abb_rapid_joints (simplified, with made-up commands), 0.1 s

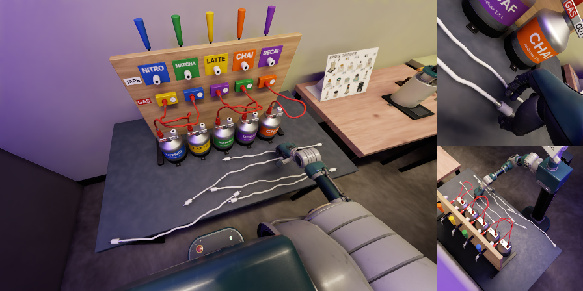R joints -23 40 15 99 33 -44 -1, 401 -462 25, 3 -18 -98, 100 -6 4, 33, tips 15 22 124, 24 71 125, 7 71 126, -10 40 66, -21 39 59. Torso joints 731. Base. Head -16 56. Camera 119 -25 720, 54 -15 -83, -28 -96 0
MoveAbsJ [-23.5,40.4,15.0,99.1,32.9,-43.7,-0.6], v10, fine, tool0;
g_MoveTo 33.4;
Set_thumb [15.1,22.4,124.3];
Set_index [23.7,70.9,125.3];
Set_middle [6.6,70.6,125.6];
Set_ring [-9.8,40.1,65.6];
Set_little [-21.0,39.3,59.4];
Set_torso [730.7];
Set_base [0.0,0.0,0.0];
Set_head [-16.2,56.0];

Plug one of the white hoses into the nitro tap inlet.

MoveAbsJ [-22.9,40.0,14.2,97.8,32.6,-42.5,-1.1], v80, fine, tool0;
g_MoveTo 31.2;
Set_thumb [15.1,21.4,124.3];
Set_index [23.6,71.1,125.2];
Set_middle [6.6,69.6,125.6];
Set_ring [-9.8,40.1,66.6];
Set_little [-21.0,38.2,59.4];
Set_base [-0.1,0.0,0.0];
